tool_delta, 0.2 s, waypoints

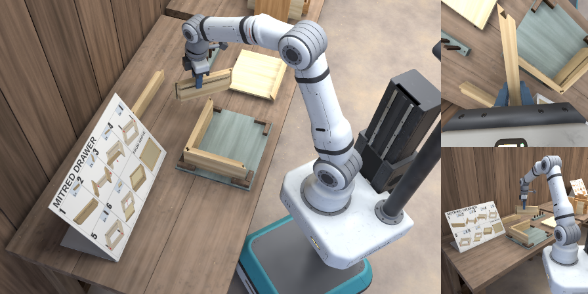R -46 1102 1068, 0 100 0, 36 0 -93, 22. Base. Camera 1303, 2 81 59, 100 -3 0

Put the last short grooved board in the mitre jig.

R545518486499500530478 B500500500
